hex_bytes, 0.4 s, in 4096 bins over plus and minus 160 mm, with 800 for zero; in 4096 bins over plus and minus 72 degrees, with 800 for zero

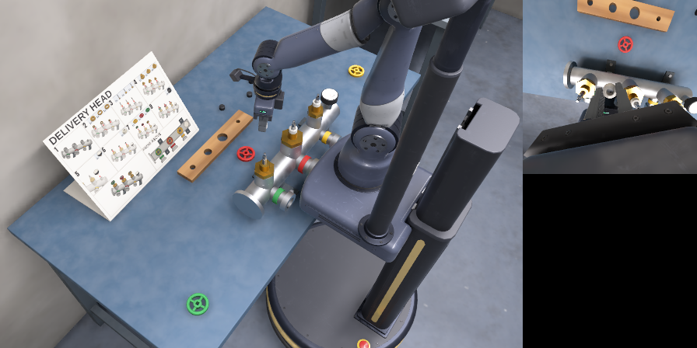R 22 972 867, -5 100 2, 13 -1 99, 23. Base. Camera 2026, 1 81 58, 100 -2 0

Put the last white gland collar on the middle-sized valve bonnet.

7624CE799804805778FFE800800800
